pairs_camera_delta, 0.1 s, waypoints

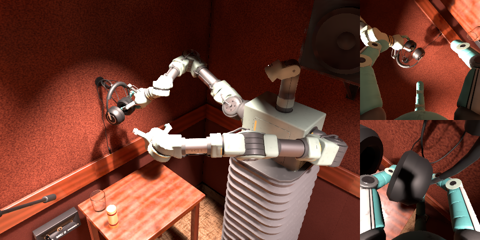R -254 -78 1576, -72 27 64, 48 -48 74, 43, tips 0 -49 148, 15 11 147, -17 12 147. L -106 68 1227, -21 -7 97, 12 99 10, 122, tips 0 69 146, 60 -35 146, -60 -34 146. Camera 1333, 0 -84 -55

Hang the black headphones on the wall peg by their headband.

R: position x=-19 y=-8 z=+21 rotation rx=-5.3 ry=+7.0 rz=+7.2 grip=-14 thumb thumb_x=+0 thumb_y=+31 thumb_z=-7 index index_x=-4 index_y=-16 index_z=-5 middle middle_x=-3 middle_y=-13 middle_z=-2 | L: position x=+0 y=+0 z=+0 rotation rx=+0.6 ry=-0.5 rz=+0.0 grip=+1 thumb thumb_x=+0 thumb_y=+0 thumb_z=+0 index index_x=-1 index_y=+0 index_z=+0 middle middle_x=+0 middle_y=+0 middle_z=+0
